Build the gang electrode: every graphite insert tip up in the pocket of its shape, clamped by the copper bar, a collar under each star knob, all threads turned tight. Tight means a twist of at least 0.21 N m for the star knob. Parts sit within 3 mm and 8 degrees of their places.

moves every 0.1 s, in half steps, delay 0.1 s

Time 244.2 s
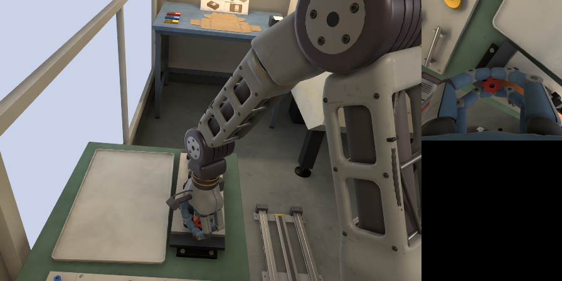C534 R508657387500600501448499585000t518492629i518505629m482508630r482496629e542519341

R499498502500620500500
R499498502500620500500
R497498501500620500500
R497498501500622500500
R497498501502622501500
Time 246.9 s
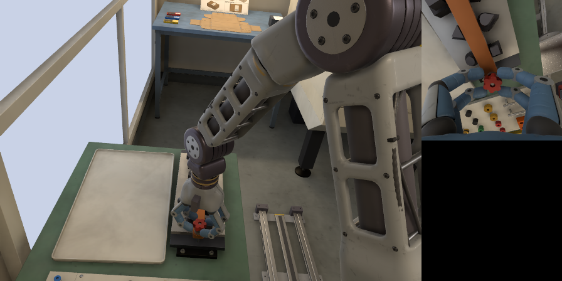C534 R508656388500600501597500475023t518480630i518519630m482520630r482481629e542519341

R500502500500378500500m500499501r500500501
R500500500500378500500i500498501m500499500r500502501
R500500500500378500500
R501500498500378500500i500499500
R501500498500378500500r500501500
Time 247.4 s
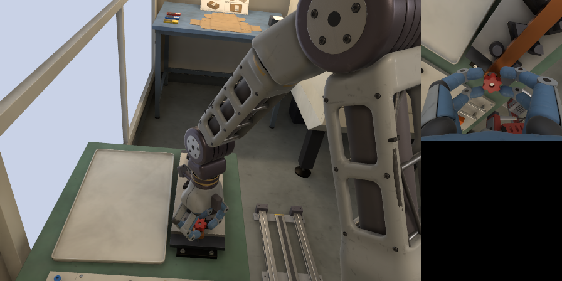C534 R508656388499600501574500567025t518480630i518521631m482521631r482479631e542519341

R500500500500378500500
R500500500500378500500
R500500500500378500500
R500500500500378500500
R500500500500378500500
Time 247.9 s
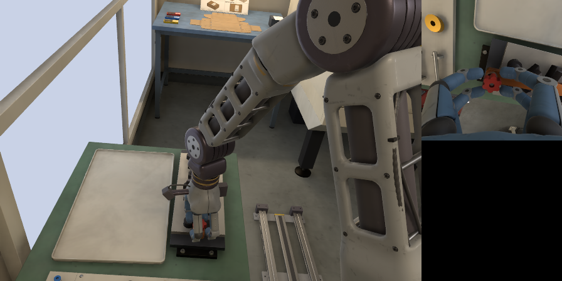C534 R508656387499600500464499593025t518480630i518521631m482521631r482480631e542519341

R500500500500378500500
R502500501500378500500
R502500501500378500500
R500500500500378500500
R500500500500378500500
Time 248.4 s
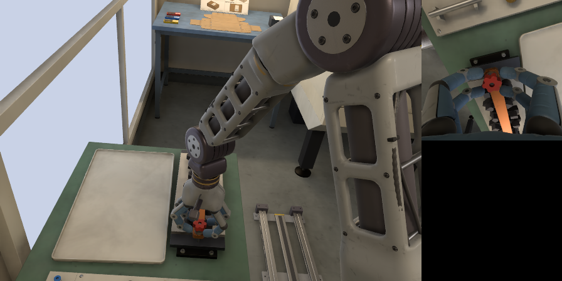C534 R508656387500600500400500510025t518480630i518521631m482521631r482480631e543519341

R500500500500378500500
R500500500500378500500t500501500i500498500m500498500r500502500
R499500502500378500500t500504500i500495500m500495500r500505500
R499500502500382500500
R500500500500408500500t500504500i500495500m500495500r500505500
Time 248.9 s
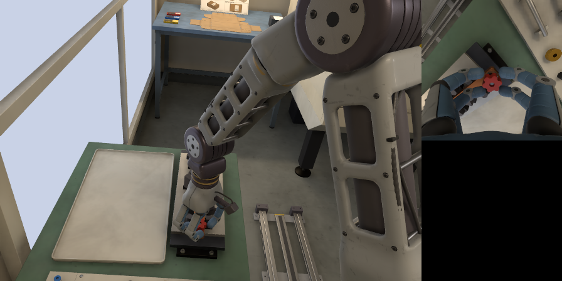C534 R508656388500600500446500416020t518482630i518518631m482518631r482482631e542519341

R501500498500438500500t500503500i500495500m500495500r500505500
Ri500495500m500495500r500505500
R500500500500500500500t500503500i500495500m500495500r500505500
R500500500500528500500t500503501i500495500m500495500r500505500
R500502500500552500500t500504501i500494500m500499500r500506500
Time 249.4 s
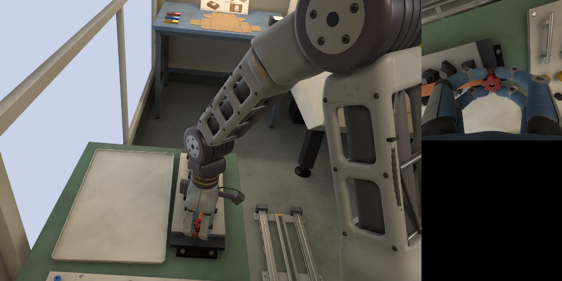C534 R508656387500600500477500403010t518487630i518512631m482512631r482488631e542519341

R500502500500582500500t500504500i500494499m500500499r500506499
R500504500500606500500t500499500i500493499r500507499
R500504500500618500500t500500499i500497498m500497499r500503498
R500504500500620500500t500505496i500490494m500489495r500509494
R500504500500622500500t500511493i500484489m500483490r500516489
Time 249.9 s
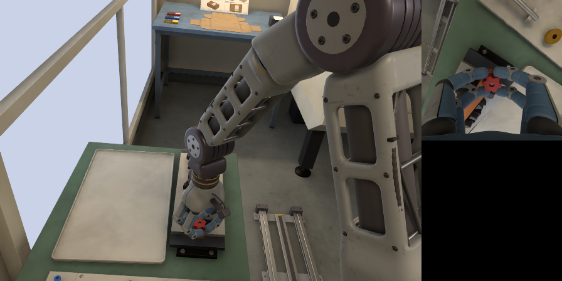C534 R508656387500600500412500452006t518488631i518510632m482512631r482490632e542519341

R500502500500622500500t500514491i500479485m500480486r500521485
R500500500500620500500t500511493i500484489m500483488r500516489
R500498500500620500500i500486491m500483489r500514491
R500498500500620500500i500487492r500513492
R500498500500622500500
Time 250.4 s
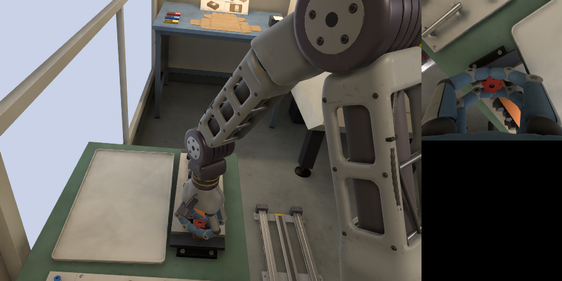C534 R508657387500600500411500546000t519491629i518504628m482509629r482496628e542519342

R500498500500622500500
R497498501500620500500
R497498501500620500500
R499498502500620500500
R499498502500622500500
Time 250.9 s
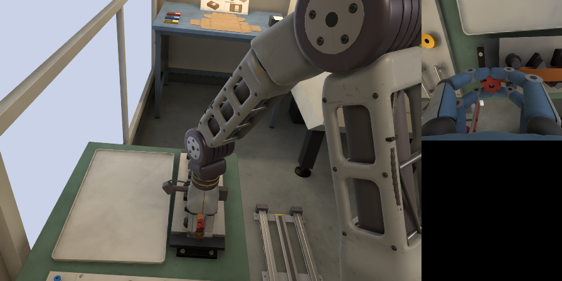C534 R508657387500600500510500599000t519491629i518504628m482509629r482496629e542519342

R497498501500622500500
R497500501500620500500
R499498502501620498500
R499498502501620498500
R499500502500620500500
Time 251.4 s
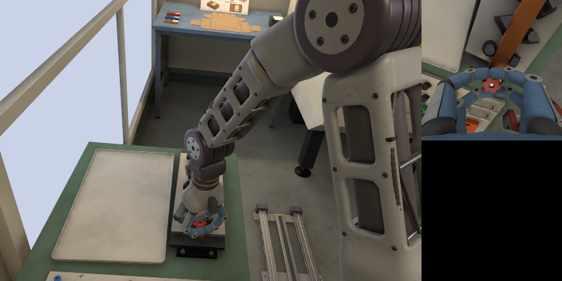C534 R508657387500600501593500537000t519491629i518504628m482509629r482496629e542519342

R499500502500620500500
R499498502500618500500
R499498502500596500500
R499498502500570500500
R499498502500538500500
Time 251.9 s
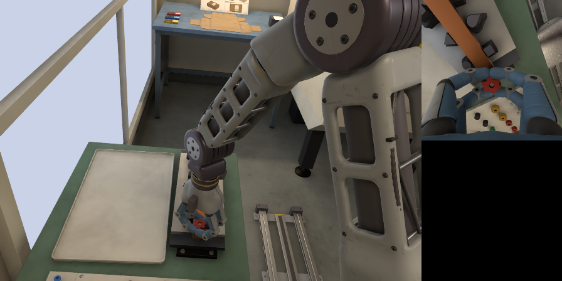C534 R508657387500600501583500444000t519491629i518504629m482509629r482496628e542519342

Rt500511492i500488492m500482488r500512492
hold
hold
Rt500506497i500494497m500490495r500506497
R499496502500498500500t500500501i500499500m500499500r500501500
R499496502500496500500t500499500i500500499m500500501r500499500
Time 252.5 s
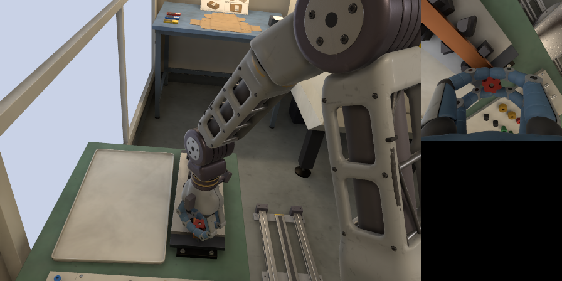C534 R508657387500600501576500435000t519491629i518504629m482509629r482496629e542519342

R499498502500494500500i500500499m500500499
R499500502500492500500t500499499i500500499m500500499r500500499
R499500502500488500500t500499499i500500499m500500499r500499499
R499498502500476500500t500495500i500504499m500504499r500495499
R501498503500458500500t499490501i500512500m500509500r500487500
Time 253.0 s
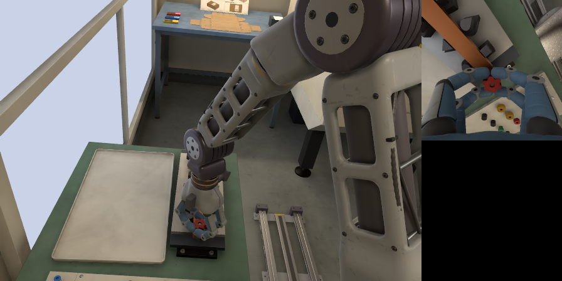C534 R508657387500600501580500440002t519489629i518507630m482511630r482494629e542519341

R500500500500426500500t500490502i500515500m500513500r500483500
R500500500500396500500t500495501m500509501r500483501
R500500500500382500500i500505501m500504501r500492501
R500500500500380500500i500500501m500499501r500500501
R501500498500378500500m500498500r500504501
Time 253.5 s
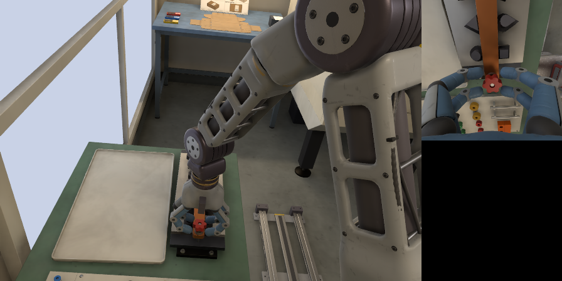C534 R508657388500600501600500496026t519479631i518522630m482522630r482477630e542519341

R501500498500378500500
R500500500500378500500
R500500500500378500500
R500500500500378500500
R500500500500378500500
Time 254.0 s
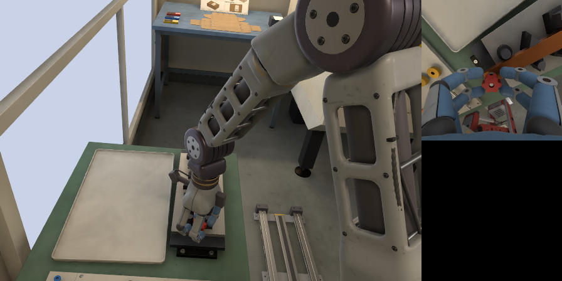C534 R508657388500600501539500592025t519480631i518521631m482521630r482479631e542519341

R500500500500378500500
R500500500500378500500
R500500500500378500500
R500500500500378500500
R500500500500378500500
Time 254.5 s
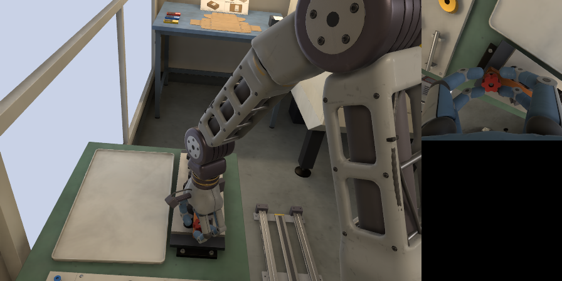C534 R508657387499600500435499576025t519480631i518521631m482521630r482480631e542519341

R500500500500378500500
R500500500500378500500
R502500501500378500500
R502500501500378500500
R500500500500378500500i500498500m500498500r500502500
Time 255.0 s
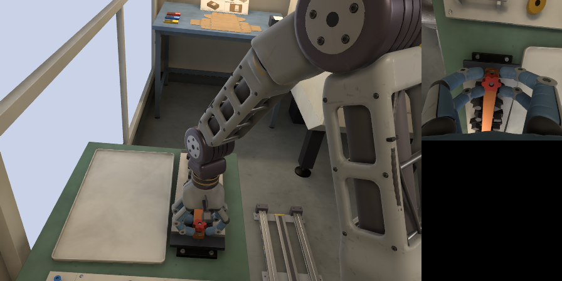C534 R508657387500600500401500488025t519480631i518521631m482521630r482480631e542519342

R500500500500378500500t500504500i500495500m500495500r500505500
R500500500500382500500i500495500r500505500
R500500500500408500500t500504500i500495500m500495500r500505500
R500500500500438500500t500503500i500495500m500495500r500505500
Rt500503500i500495500m500495500r500505500
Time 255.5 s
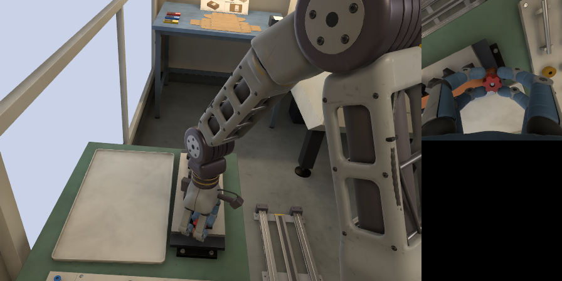C534 R508657388500600500469500405016t519484631i518516631m482516630r482484631e542519342

R500500500500500500500t500503500i500498500m500495500r500505500
R500500500500528500500t500503500i500501500m500498500r500500499
R500502500500550500500t500504500m500501500
R500502500500580500500t500504500
R500502500500606500500t500504500
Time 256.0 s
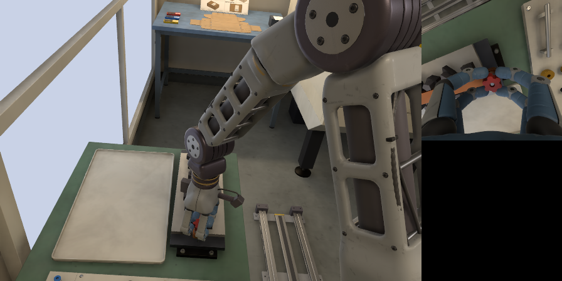C534 R508657387500600500468500405010t519488631i518514631m482513631r482487631e542519342

R500502500500618500500t500501498i500495497m500494497r500505498
R498502499500620500500t500506495i500487493m500487493r500512494
R498502499500622500500t500510492i500481488m500481488r500518489
R500500500500622500500t500511492i500482489m500482488r500517489
R500498500500620500500t499509494i500489494m500485491r500511493
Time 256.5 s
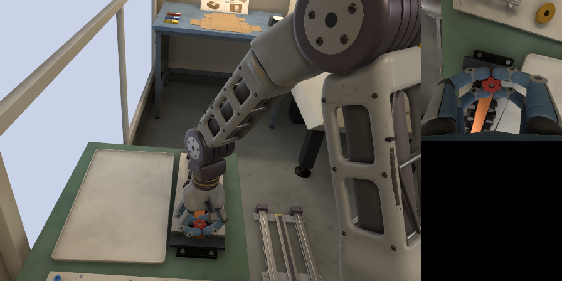C534 R508657387500600500401500483000t519492629i518507627m482508628r482493627e542519342

R500496500500620500500i500491495r500510494
R500496500500620500500
R499498502500622500500r500510494
R499498502500622500500
R499498502500620500500
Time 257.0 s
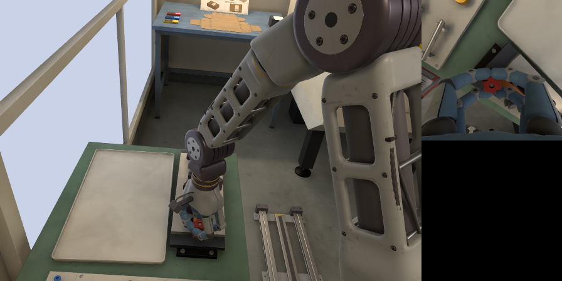C534 R508657387500600500431499572000t518492629i518506627m482508629r482494627e542519342

R499498502500620500500
R499498502500620500500
R499498502500620500500
R499498502500622500500
R499498502500622500500t501510492i500491495m500485490
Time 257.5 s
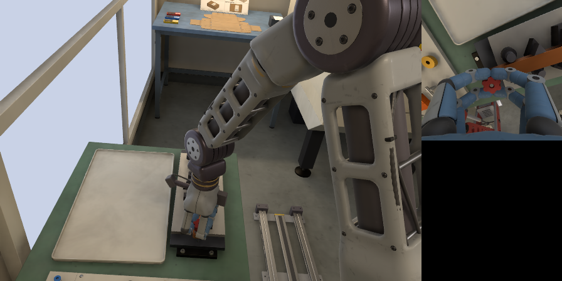C534 R508657387500600501531499595000t518492629i518506627m482508629r482494627e542519342

R499498502500620500500
R499498502500620500500
R498498504500620500500t499509494
R498498504500622500500
R498498504500618500500
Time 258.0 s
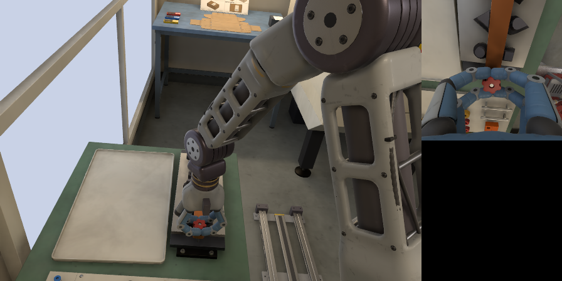C534 R508658387500600501599500516000t520493628i518506627m482508629r482494627e542519342

R499498502500596500500
R499498502500568500500
R499498502500538500500
hold
hold
